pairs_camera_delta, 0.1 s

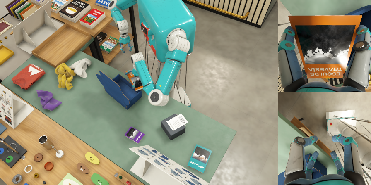R -98 -333 1898, 8 62 78, 86 36 -37, 53, tips 0 -33 123, 34 0 123, 0 33 123, -33 0 123. L -5 -98 1728, 2 52 85, -36 80 -48, 126, tips 0 89 112, 86 0 114, 0 -86 115, -90 0 112. Base. Camera 1501, -8 -56 -82

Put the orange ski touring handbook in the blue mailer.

R: position x=+0 y=+0 z=+0 grip=+1 thumb thumb_x=+0 thumb_y=+0 thumb_z=+0 index index_x=+1 index_y=+0 index_z=+0 middle middle_x=+0 middle_y=+0 middle_z=+0 ring ring_x=+0 ring_y=+0 ring_z=+0 | L: position x=-3 y=+1 z=+0 rotation rx=-0.3 ry=-0.4 rz=-1.2 thumb thumb_x=+2 thumb_y=-21 thumb_z=+10 index index_x=-35 index_y=+5 index_z=+12 middle middle_x=+4 middle_y=+28 middle_z=+10 ring ring_x=+26 ring_y=+4 ring_z=+12 | base forward=-1 left=+0 turn_left=+0.0
